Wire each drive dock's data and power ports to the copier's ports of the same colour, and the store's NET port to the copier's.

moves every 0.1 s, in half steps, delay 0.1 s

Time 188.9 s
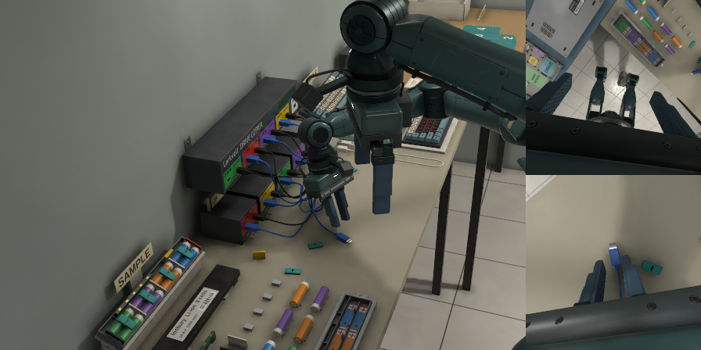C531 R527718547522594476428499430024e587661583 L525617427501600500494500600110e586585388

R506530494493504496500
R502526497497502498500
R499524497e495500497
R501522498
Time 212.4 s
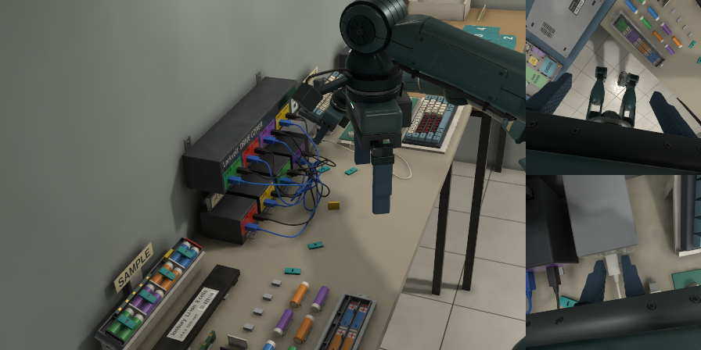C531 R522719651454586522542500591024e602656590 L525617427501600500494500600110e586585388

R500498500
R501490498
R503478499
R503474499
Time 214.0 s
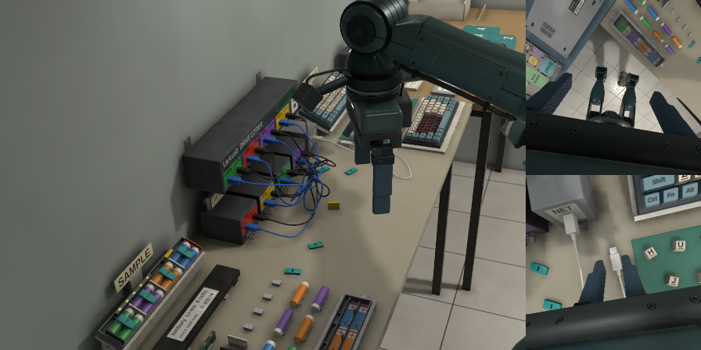C531 R543718656453586520541500591024e618648593 L525617427501600500494500600110e586585388

hold
R493516503500498500500
R490530506
R491536504500498500500
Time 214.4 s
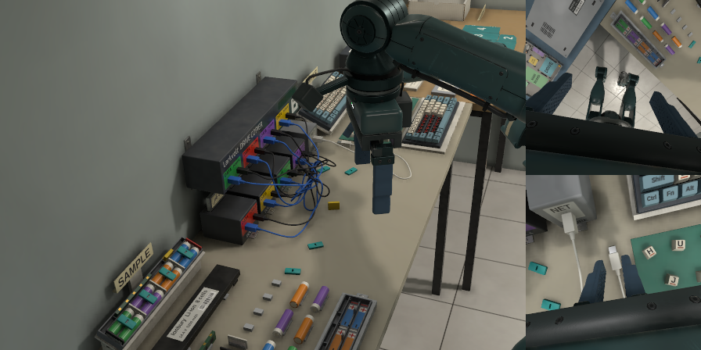C531 R543719656453586520541500591024e618648593 L525617427501600500494500600110e586585388

R498530503500498500500
R499526502
R500524500
R500516500
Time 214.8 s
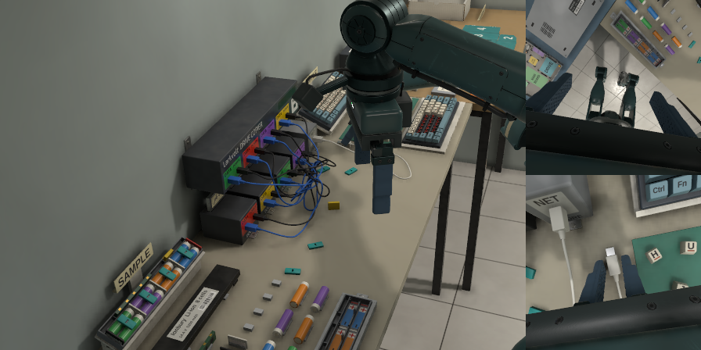C531 R541725657453586520539500592024e613652592 L525617427501600500494500600110e586585388

hold
R500500500
R498500499500500500476
R500500500
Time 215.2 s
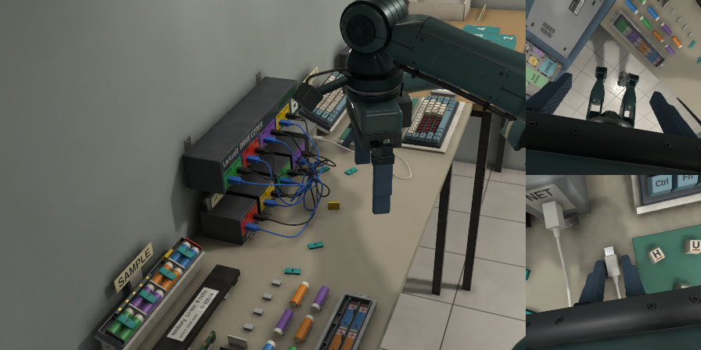C531 R541727656453586520539500592024e612653592 L525617427501600500494500600110e586585388

hold
hold
hold
hold
R499480497
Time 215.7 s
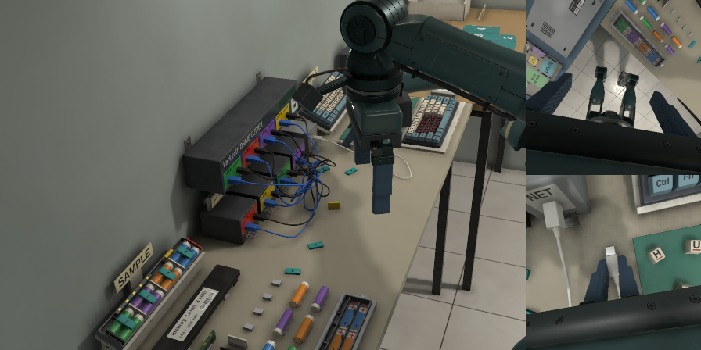C531 R541728656453586520539500592015e612653592 L525617427501600500494500600110e586585388

R497458493
R494432487
R487416478
R480410467498502499500
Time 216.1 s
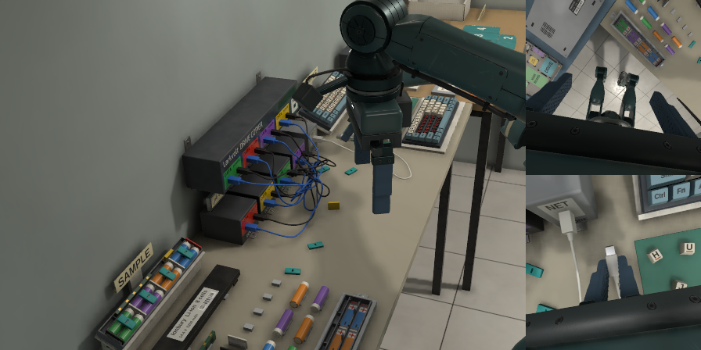C531 R541720655453586520539500592015e616649593 L525617427501600500494500600110e586585388

R473412456
R467414450500502500500
R462418450
R448426455499502502500
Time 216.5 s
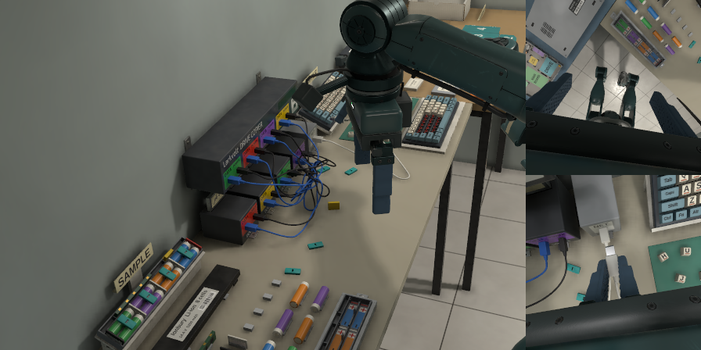C531 R536701647454586520540501591015e622644593 L525617427501600500494500600110e586585388

R434434463499502502500
R425454474
R429472486
R446496496
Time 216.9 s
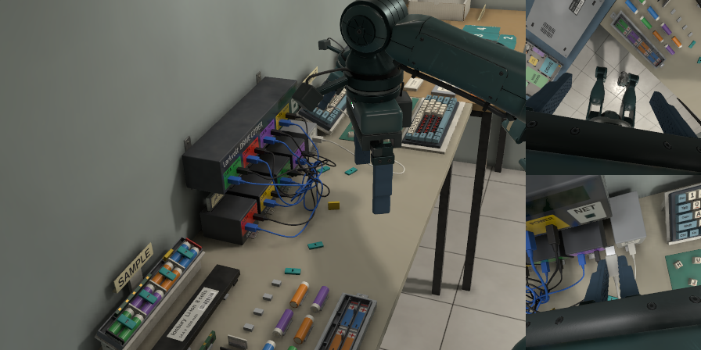C531 R523687639453586520542501591015e615647592 L525617427501600500494500600110e586585389

R466512503
R484512504
hold
hold
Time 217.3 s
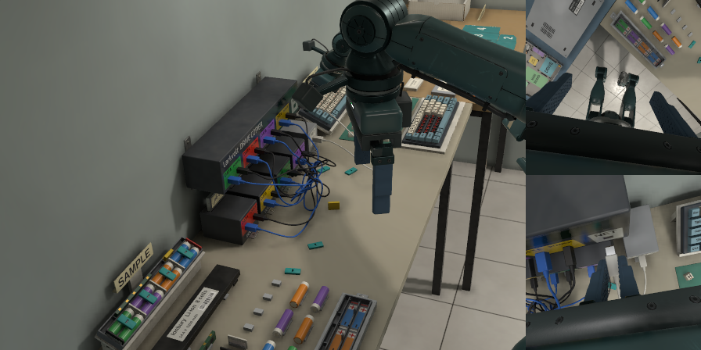C531 R515688639453586520542502591015e605651591 L525617427501600500494500600110e586585388

hold
hold
hold
hold
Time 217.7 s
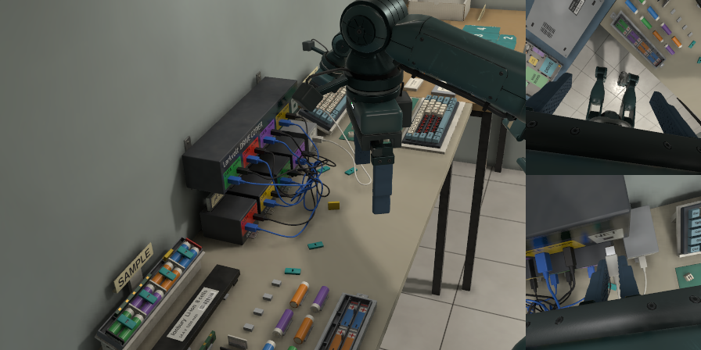C531 R515688639453586520542501591015e605651591 L525617427501600500494500600110e586585388

hold
hold
hold
hold
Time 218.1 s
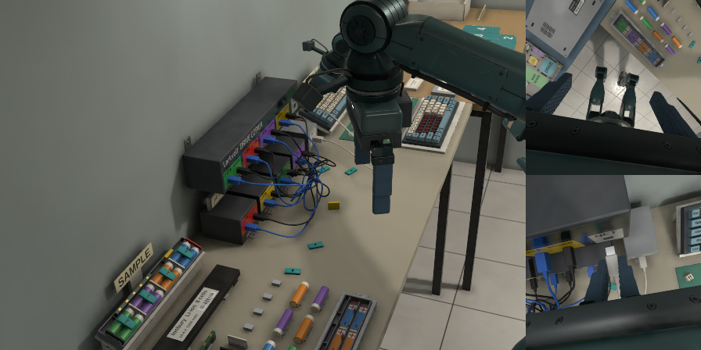C531 R515688639453586520541501591015e605651591 L525617427501600500494500600110e586585388

hold
hold
hold
R492502505502502501500
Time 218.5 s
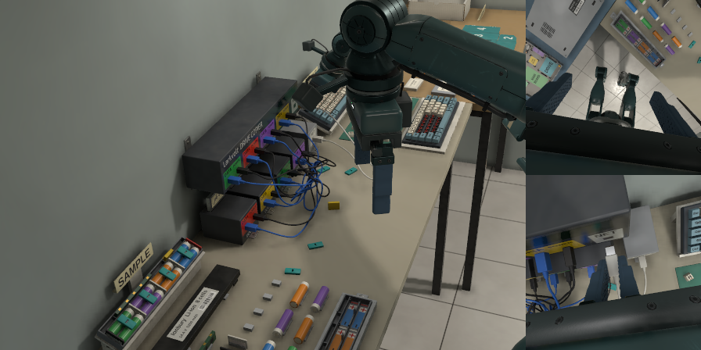C531 R515688639453586520542501591015e605651591 L525617427501600500494500600110e586585388

R483502509
R482502508
R483500506
R484500507502500501500
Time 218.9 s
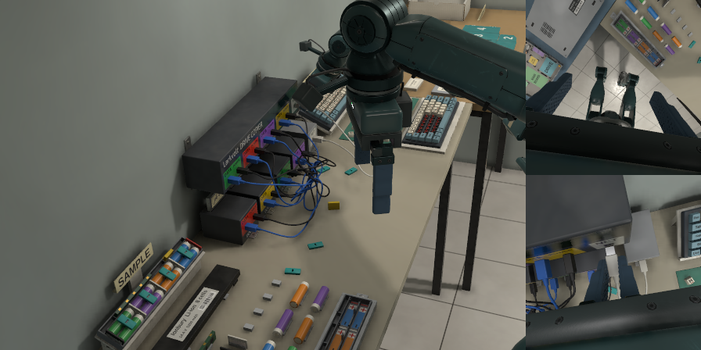C531 R512688640453586521542501591015e602652590 L525617427501600500494500600110e586585388

R483500509503500502500
R487500506502500504500
hold
hold
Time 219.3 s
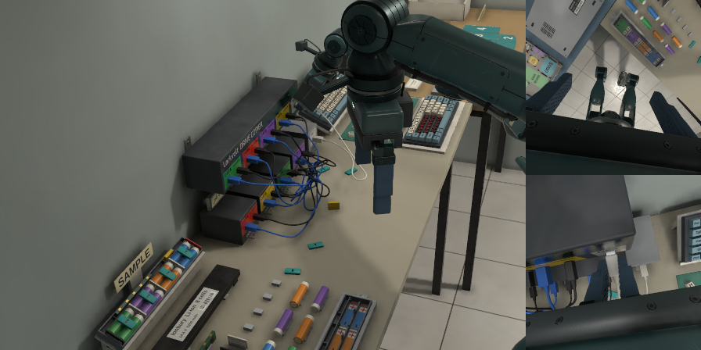C531 R510688641453586521542500591015e598653589 L525617427500600500494500600110e586585388

hold
hold
R489500507
R486500508502500504500
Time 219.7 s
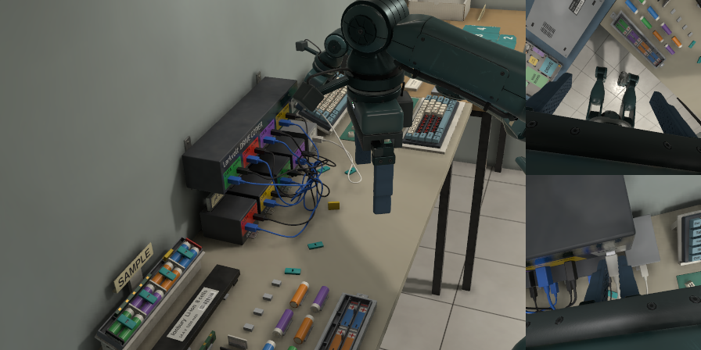C531 R510688641453586521542500591015e599653589 L525617427500600500494500600110e586585388

R482500510503502507500
R480498509
hold
R486498508503500507500
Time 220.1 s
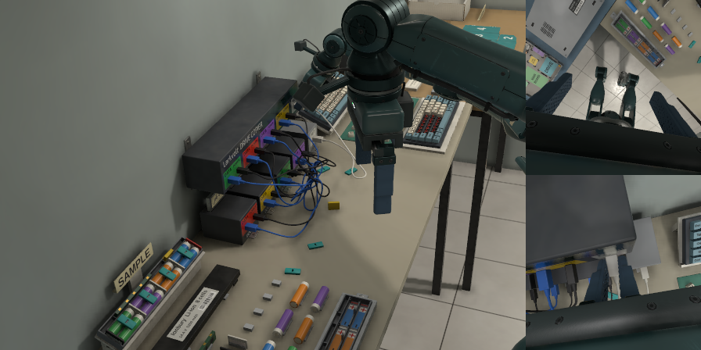C531 R509688641453586521542501591015e597653588 L526617427500600501494499600110e586585388

hold
hold
hold
hold
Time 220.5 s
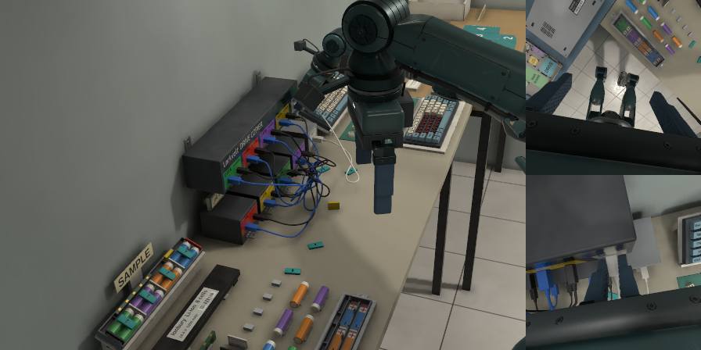C531 R509688641453586521542501591015e596653588 L526617427500600501494499600110e586585388

R493498503502500504500
R502498501500500500500
R503498499
R503500499
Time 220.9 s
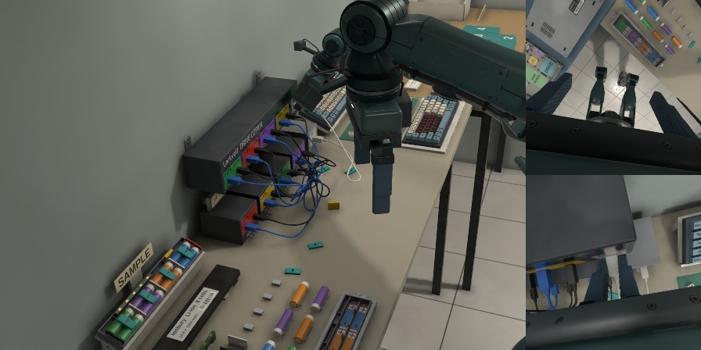C531 R509688641453586521542501591015e597653588 L525617427501600500494500600110e586585388

hold
hold
R503498499501500498510
R503498499501500498509
